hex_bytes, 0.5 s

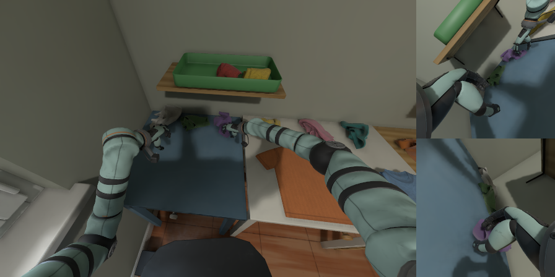R 118 584 527, -7 95 29, -82 -22 53, 34, tips 13 17 104, 18 63 105, 4 64 105. L -170 432 350, 8 97 25, -29 26 -92, 43, tips 13 -12 104, 18 -67 105, 4 -67 105. Base. Head -3 41. Camera 1345, 0 76 65, 100 -1 0

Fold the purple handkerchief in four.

8177E587AA0D7FD78EA767F579B8138008238138017F48087FB8047FE800800800771800800800800800800800800800800800800800800
